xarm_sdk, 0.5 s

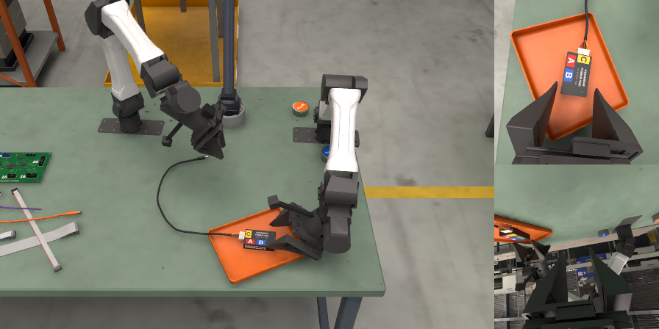R 272 8 121, -1 77 -64, -100 -1 0, 41. L 470 155 39, -4 -60 -80, -100 5 2, 62. Camera 1179 157 988, -70 -6 -71, -8 100 -1
right.set_servo_cartesian([272.1, 8.4, 121.0, 179.9, 50.3, -89.6])
right.set_gripper_position(468)
left.set_servo_cartesian([469.6, 155.3, 39.2, 178.8, -36.7, -92.0])
left.set_gripper_position(708)

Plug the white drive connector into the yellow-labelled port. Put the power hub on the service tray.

right.set_servo_cartesian([272.4, 8.2, 121.0, 180.0, 50.4, -89.4])
left.set_servo_cartesian([473.6, 174.6, 121.5, 180.6, -37.0, -92.8])
